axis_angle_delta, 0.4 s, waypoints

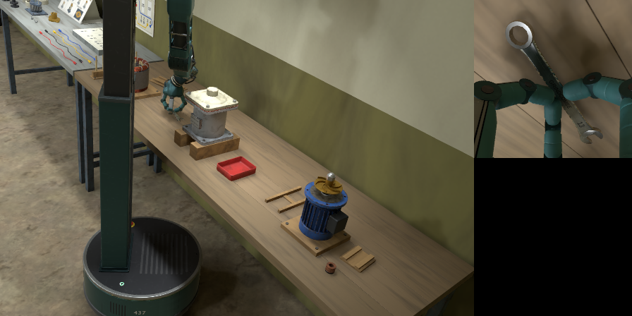R 86 367 22, -2 -1 -100, 79 -62 -1, 8, tips 0 -8 137, 18 10 136, -7 4 137. Base. Camera 43 -1619 986, 16 85 -51, 98 -11 13

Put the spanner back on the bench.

position: 0.0 0.0 1.9; rotation: 0.30 -0.95 -0.03 1.4; gripper: 0.0; thumb: 0.0 0.4 -0.2; index: -0.5 -0.3 -0.2; middle: 0.6 -0.4 -0.4
base: 0.0 0.0 0.0
